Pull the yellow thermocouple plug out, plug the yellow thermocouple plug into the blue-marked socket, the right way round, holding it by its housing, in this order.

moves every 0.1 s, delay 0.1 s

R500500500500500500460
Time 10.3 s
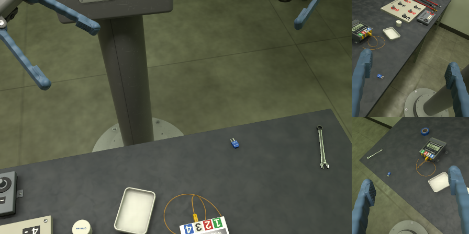C555 R454612360573559466449513415124e339623377 L554625413426544450442495581124e588664493

R506506498500502501460
R516516494501505502460
R528529489502509504500
R537539485503513505460
R542545483504515505460
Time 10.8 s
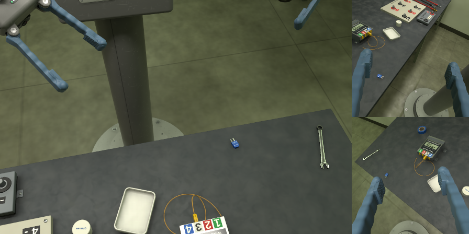C555 R461619357568562462443513419077e346623372 L554625413426544450442495581124e588664493

R545547482504516506460
R545549481504516506469
R545550481503516506500
R544551480503516506500e555491478
R543551480503516506500e553479481
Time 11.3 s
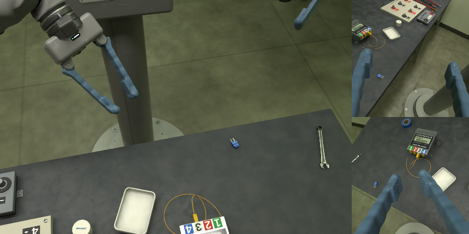C555 R478638349554569453426512433030e368623361 L554625413426544450442495581124e588663493

R542551478503516506500e552469483
R540552477503516506500e554467486
R538553476503516506500e557468490
R536554475504516506500e560470493
R534554474504516506500e562473497
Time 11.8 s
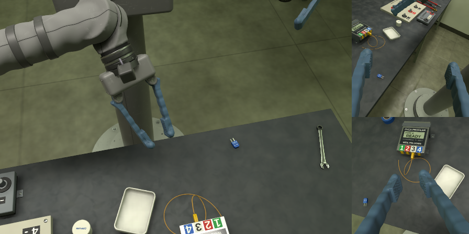C555 R496660340536576446412508453030e389612356 L554625413426544450442495581124e588663493

R532555472504516506500e564476500
R529556470504516506500e564481504
R526556468504516506500e563489507
R520552469503515505500e555501508
R514544473502513504500
